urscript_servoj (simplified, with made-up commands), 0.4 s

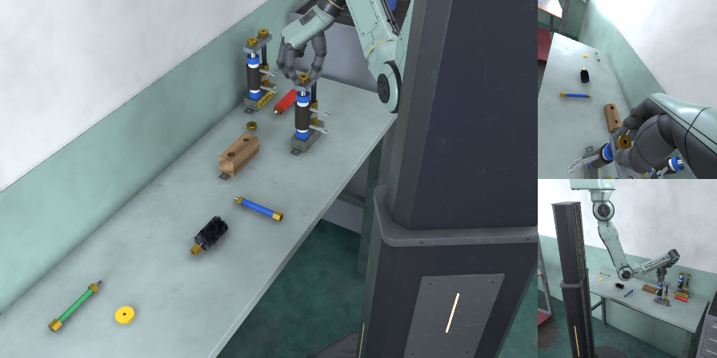R joints -12 12 100 39 -108 -77, 476 211 221, 0 0 -100, -22 97 0, 25, tips 20 31 149, 31 74 150, 8 76 150, -13 48 80. Torso joints 831. Base. Camera -738 289 952, 75 1 -66, -1 -100 -3
servoj([-0.2093, 0.2107, 1.7498, 0.6892, -1.8861, -1.3416])
rq_move(201)
set_thumb([0.020, 0.031, 0.149])
set_index([0.031, 0.074, 0.150])
set_middle([0.008, 0.076, 0.150])
set_ring([-0.013, 0.048, 0.080])
set_torso([0.831])
set_base([0.000, 0.000, 0.0000])

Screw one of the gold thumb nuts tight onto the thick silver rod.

servoj([-0.2089, 0.1391, 1.8473, 0.6405, -1.7697, -1.1447])
rq_move(240)
set_thumb([0.020, 0.045, 0.146])
set_index([0.030, 0.071, 0.149])
set_middle([0.008, 0.070, 0.148])
set_ring([-0.013, 0.048, 0.074])
set_base([0.000, 0.000, -0.0001])
